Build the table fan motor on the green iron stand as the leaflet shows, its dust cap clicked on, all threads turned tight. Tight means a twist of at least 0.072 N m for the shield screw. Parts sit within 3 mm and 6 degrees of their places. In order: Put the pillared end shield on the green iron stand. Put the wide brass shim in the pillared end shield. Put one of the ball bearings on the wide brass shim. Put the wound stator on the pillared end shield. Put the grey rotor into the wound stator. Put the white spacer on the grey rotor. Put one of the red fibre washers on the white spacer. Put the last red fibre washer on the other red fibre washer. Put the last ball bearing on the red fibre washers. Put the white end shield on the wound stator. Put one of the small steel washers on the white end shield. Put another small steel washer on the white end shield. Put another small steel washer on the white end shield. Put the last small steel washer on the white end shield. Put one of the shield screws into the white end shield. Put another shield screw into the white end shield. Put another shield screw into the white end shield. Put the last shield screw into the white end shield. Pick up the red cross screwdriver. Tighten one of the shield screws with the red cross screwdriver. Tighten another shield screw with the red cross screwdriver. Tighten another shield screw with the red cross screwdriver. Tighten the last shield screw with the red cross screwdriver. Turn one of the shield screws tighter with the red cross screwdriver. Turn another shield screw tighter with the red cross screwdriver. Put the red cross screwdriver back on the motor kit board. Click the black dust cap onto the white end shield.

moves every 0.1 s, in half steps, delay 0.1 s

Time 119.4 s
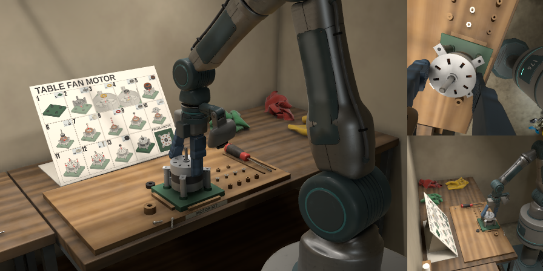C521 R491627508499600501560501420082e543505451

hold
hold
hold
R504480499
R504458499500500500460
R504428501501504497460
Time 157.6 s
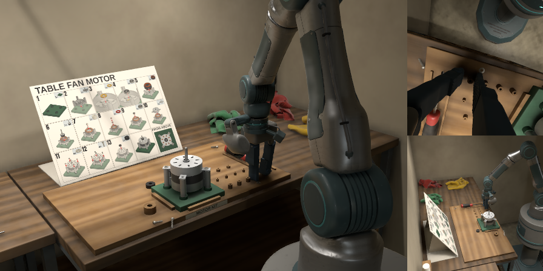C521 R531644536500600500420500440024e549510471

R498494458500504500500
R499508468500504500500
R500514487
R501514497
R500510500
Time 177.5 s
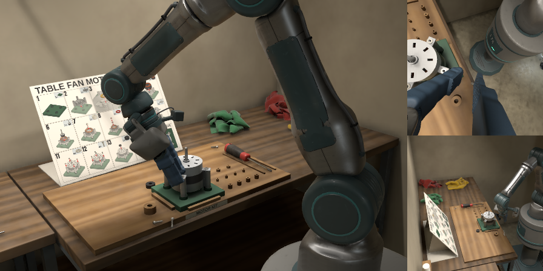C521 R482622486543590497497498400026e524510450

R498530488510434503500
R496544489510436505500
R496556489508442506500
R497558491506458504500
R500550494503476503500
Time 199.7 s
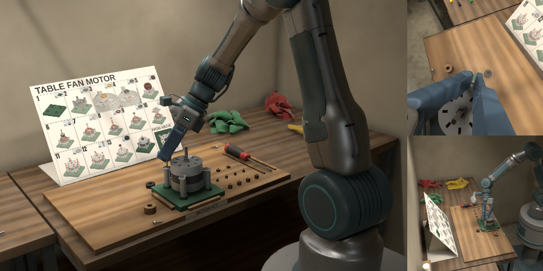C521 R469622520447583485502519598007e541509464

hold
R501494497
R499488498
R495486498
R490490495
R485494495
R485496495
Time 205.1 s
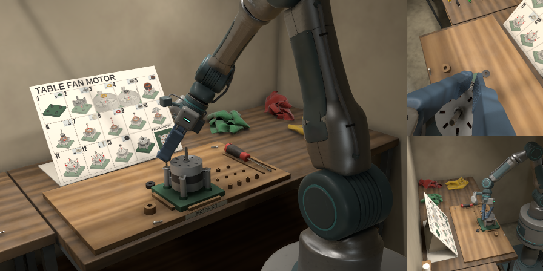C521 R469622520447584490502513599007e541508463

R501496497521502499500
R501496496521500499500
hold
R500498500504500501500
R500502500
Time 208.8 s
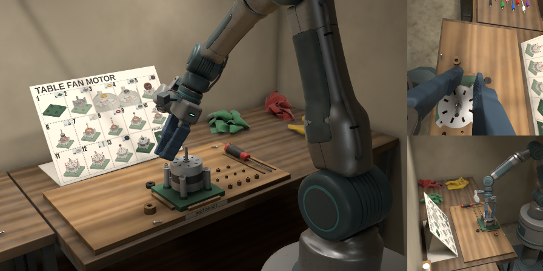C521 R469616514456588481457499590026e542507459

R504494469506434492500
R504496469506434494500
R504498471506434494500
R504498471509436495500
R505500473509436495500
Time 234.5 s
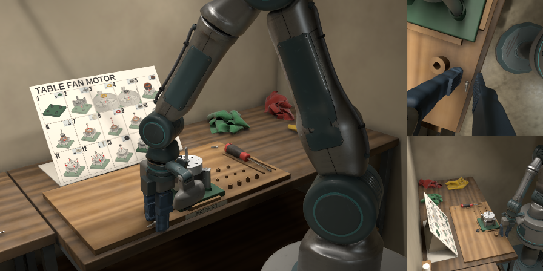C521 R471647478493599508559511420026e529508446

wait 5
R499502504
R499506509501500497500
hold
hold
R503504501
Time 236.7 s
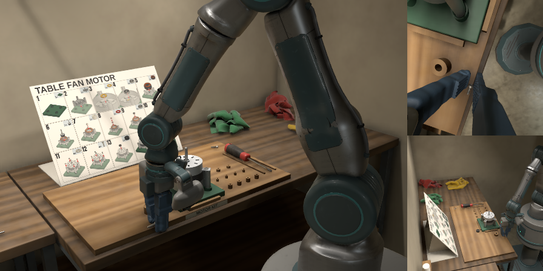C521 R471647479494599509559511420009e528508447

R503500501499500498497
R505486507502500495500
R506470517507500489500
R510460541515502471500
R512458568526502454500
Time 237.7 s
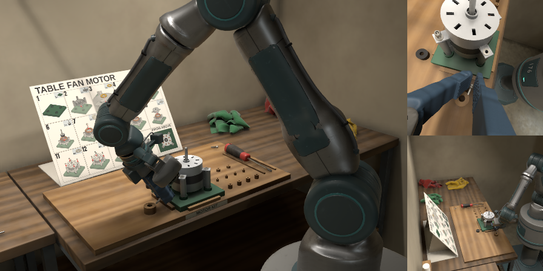C521 R475638499542585532560501420008e513515451

hold
R504496501502500499500
hold
hold
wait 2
R502498499
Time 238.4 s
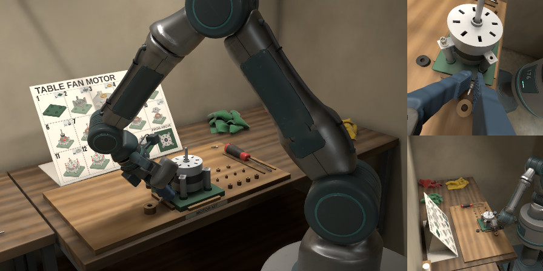C521 R475638501547581536560500420008e508519453

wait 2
R499502496
R495504491
R492502490
R492496490
R493494492
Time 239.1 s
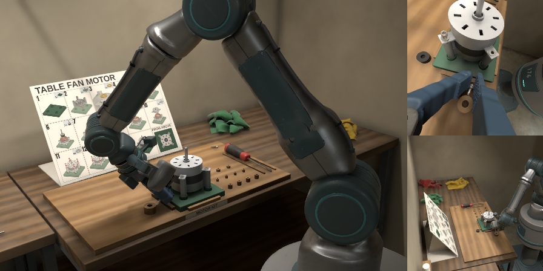C521 R474639500547581536560500420008e506519452

R491494493
R491494493
R491494493
R494494494
R494494494
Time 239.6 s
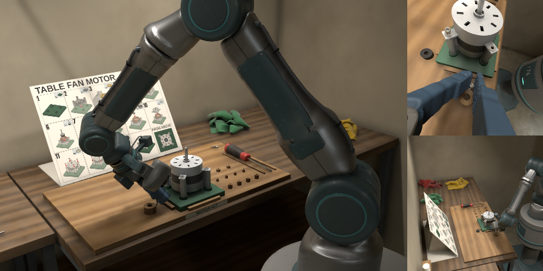C521 R472638498547581536560500420008e506520451

R496496495
R499496496
hold
hold
R504492501
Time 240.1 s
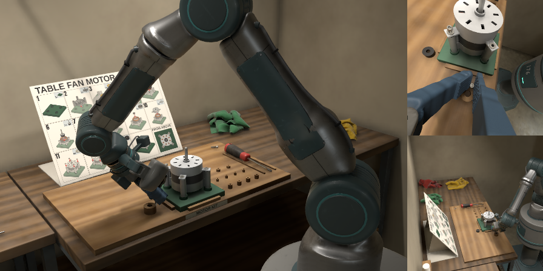C521 R470638497547581536560500420008e505520451

R507486502
R507472502
R507460502500502500500
R512438504498508501500
R524422508497514499500
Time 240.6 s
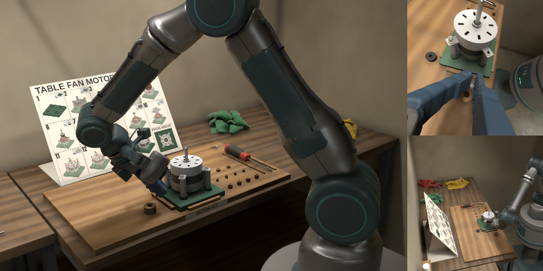C521 R471632498548581535559500419008e508518450

R545414518497526499500
R564418524495536498500
R577428532492548496500
R587442535490554495500
R593464539490560495500
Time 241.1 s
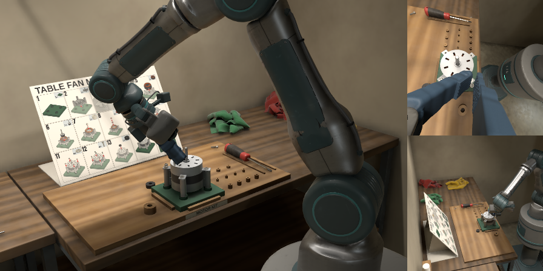C521 R487611504557581512528494404008e521512454

R595484540490560497500
R586512537493556498500
R573536531493546498500
R545548518496530499500
R522546507
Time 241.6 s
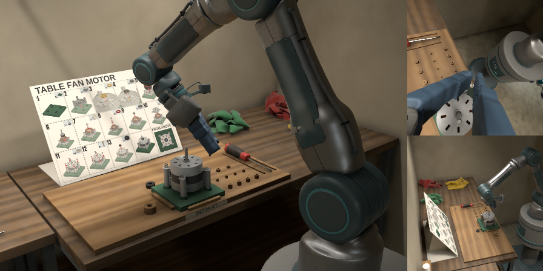C521 R505614513557580482487487402008e526513464

R506528498500502500500
hold
hold
hold
hold
hold
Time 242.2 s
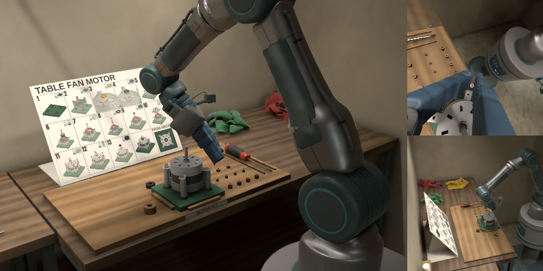C521 R506620513556580480484487402008e525515468

hold
R496498499
R489500498
R484502497502500499500
R485502499
R485500499
R487500498
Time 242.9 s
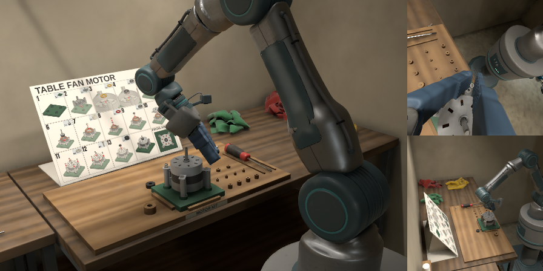C521 R503620513557580481484488402008e523516469

R491502499500498500500
hold
R502500499500500500500
hold
hold
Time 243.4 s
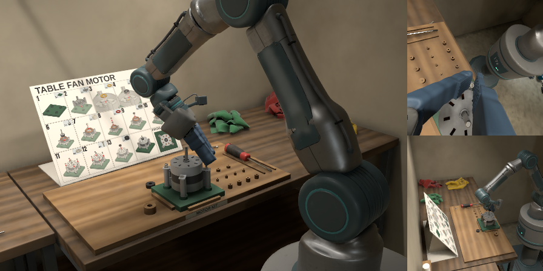C521 R501621513557580481485488402008e522517469

R503498497
R503500497
R503502497
hold
R502502499
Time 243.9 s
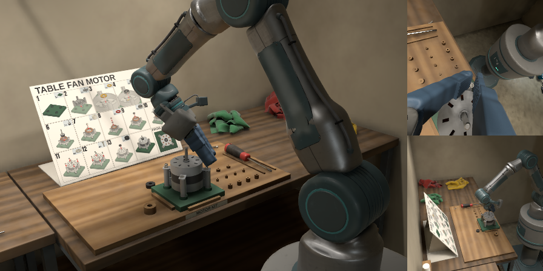C521 R502621513557580481484488402008e522517469

hold
hold
hold
R502500499
R502502499
hold
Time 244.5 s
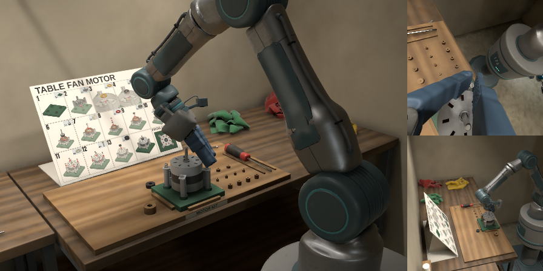C521 R502622513557580481484488402008e522517469

hold
hold
R505498496
R507498495
R505500496
hold
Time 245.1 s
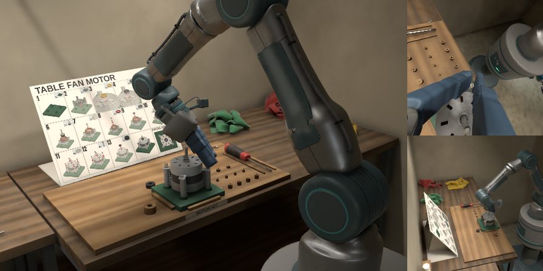C521 R502622512557580481484488402008e522517469

R502502499
R502502499
R502504499
hold
hold
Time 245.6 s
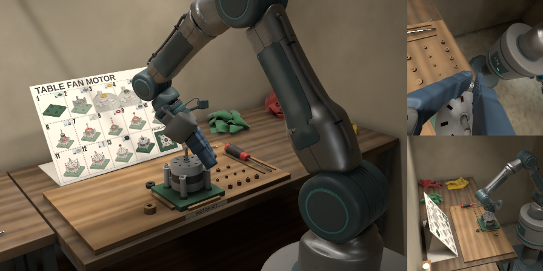C521 R502623513557580481484488402008e521517469

R503500497
hold
hold
hold
R502498499500500500505
hold
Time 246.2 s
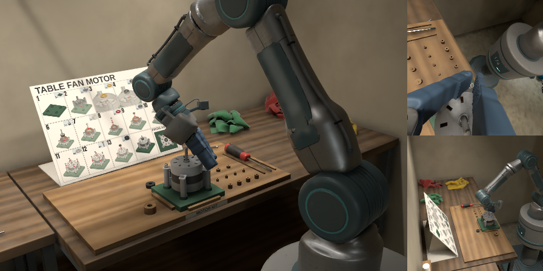C521 R502624512557580481484488402008e521517470

hold
hold
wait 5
R501482497
R501466504501502502513
R504460528503514508500
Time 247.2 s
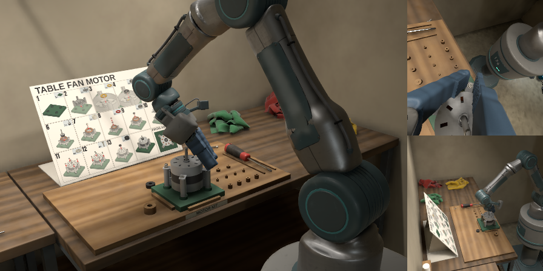C521 R502623512557580481484488402013e522517469

R504470558505530513500
R503488586508544516500
R504502599511550517500
R504512605515552518500
R504516607518552519500
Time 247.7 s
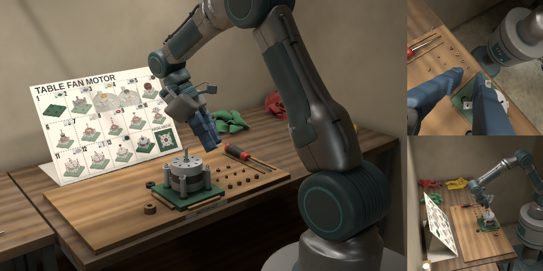C521 R502618528542586472460489409026e526519477

R504520607519552517500
R504522607520552514500
R502524606522552513500
R502524607523552511500
R504526607523552511500
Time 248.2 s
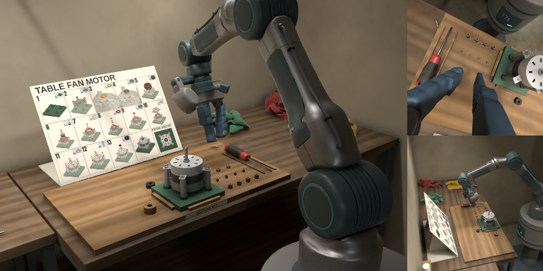C521 R503623555516595472424494435026e531528493

R504528607524552508500
R504528607525550506500
R502528607524550502500
R503530603523548500500
R504530594523546500500
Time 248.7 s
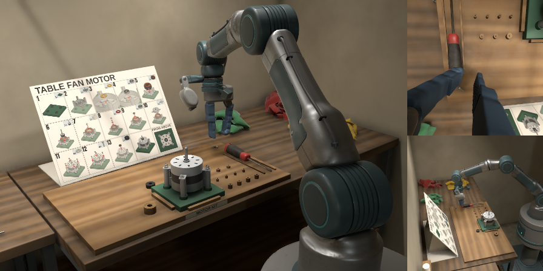C521 R504631586501599489402498478026e534541507

R502526571519536500500
R501522551515526499500
R499512526
hold
R499498498502500499500
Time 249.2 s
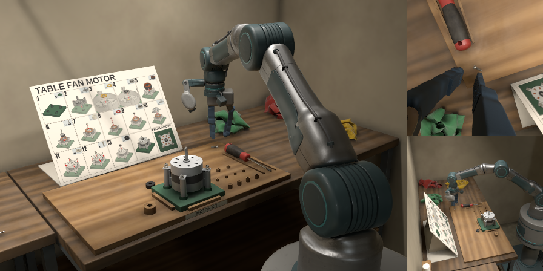C521 R505637600500600500400500501026e534548512

R499498496
hold
hold
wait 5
R498496494
hold
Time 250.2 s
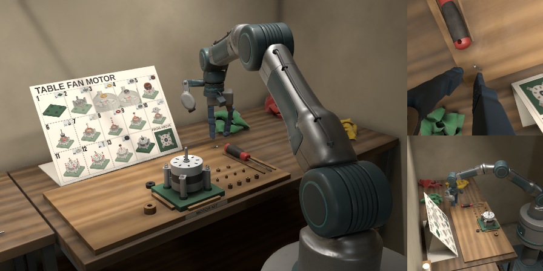C521 R505637600500600500400500501026e534548512

hold
hold
R500506489500508500500
R499514479500516500500
R499518475500518500500
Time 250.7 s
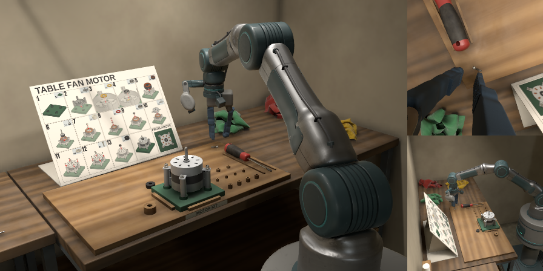C521 R505638599500600500400500505026e534547512

R498516477500518500500
R499516485
R499514492
R499510496
R499506498
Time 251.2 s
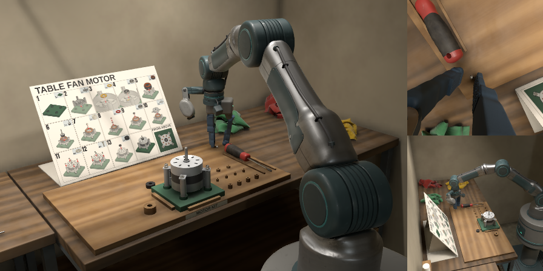C521 R505643595500600500401500515026e534545510

R499502498
hold
hold
R509500495502494499500
R517500494502482499500
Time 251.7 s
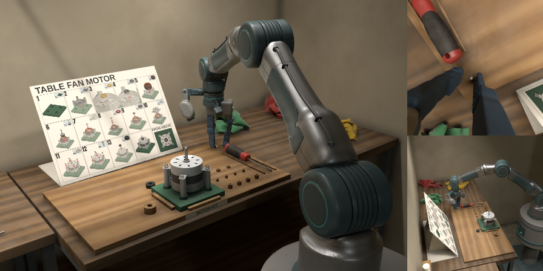C521 R505644595500600500401500513026e534545510

R523502494500462500500
R522502496500442500500
R518502498499426498500
R516502498499420498500
R515504501499418498500
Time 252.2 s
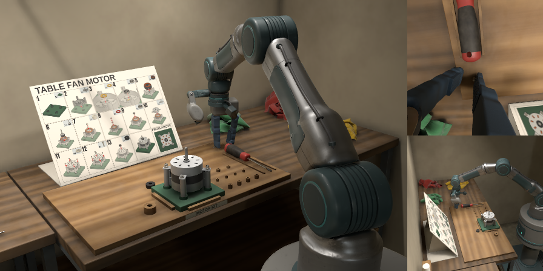C521 R509643595500600501405500470026e536543510

R515504501499418498500
R514502503499418498500
R513502506499418498500
R514502510501418497500
R510502511502418499500
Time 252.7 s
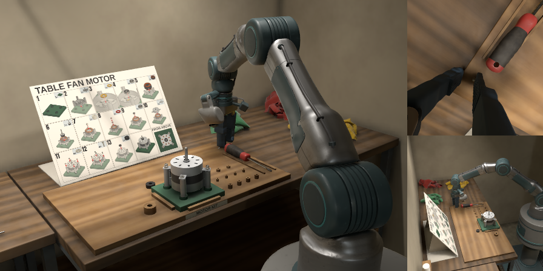C521 R511643596500600500447500415026e537544510

R506502511502418499500
R504502511501420497500
R503502514501420497500
R499502515502418499500
R497502516502418499500
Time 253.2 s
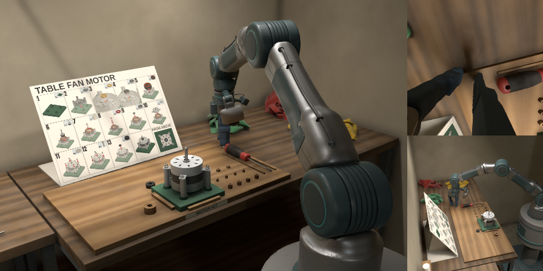C521 R513643599500600500516500401026e537546512

R495502515502418499500
R493502515502422499500
R490502514502426499500
R490504514502434499500
R489502510502446499500
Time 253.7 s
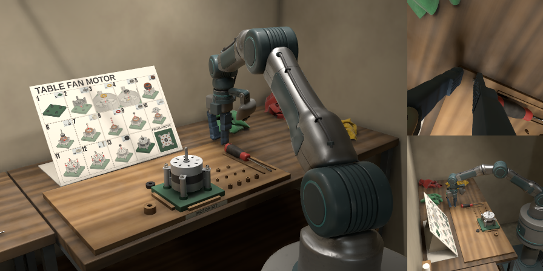C521 R512643603500600500574500433026e537550515

R492502507503468501500
R492502503503486501500
hold
hold
hold
R497492499500514500500
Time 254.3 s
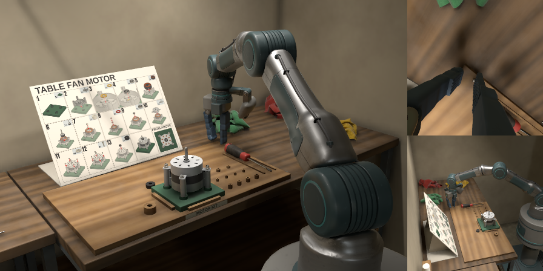C521 R511643604500600500587500450026e536552516

R497486499501530502500
R499484498501548502500
R501486497503560501500
R500490500503568501500
R498492501503570501500
